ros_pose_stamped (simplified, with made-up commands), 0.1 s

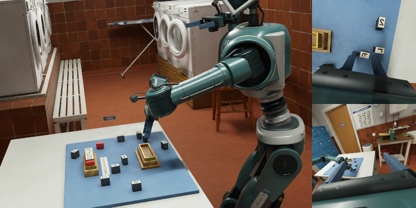R 295 -355 407, 78 61 -9, 62 -79 0, 110. L 449 94 46, 29 10 -95, 31 -95 0, 46. Base. Camera 21 1641 617, 23 -93 -27, -97 -22 -8
right_pose: {position: {x: 0.2945, y: -0.3553, z: 0.4068}, orientation: {x: -0.697, y: -0.240, z: -0.638, w: 0.221}}
right_gripper: {position: 0.1100}
left_pose: {position: {x: 0.4492, y: 0.0938, z: 0.0455}, orientation: {x: -0.975, y: -0.157, z: -0.154, w: 0.026}}
left_gripper: {position: 0.0457}
base: {forward: 0.0000, left: 0.0000, turn_left: 0.000}

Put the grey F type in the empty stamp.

right_pose: {position: {x: 0.2945, y: -0.3553, z: 0.4066}, orientation: {x: -0.697, y: -0.240, z: -0.638, w: 0.221}}
left_pose: {position: {x: 0.4505, y: 0.0934, z: 0.0415}, orientation: {x: -0.975, y: -0.157, z: -0.154, w: 0.026}}
base: {forward: -0.0001, left: 0.0001, turn_left: 0.000}
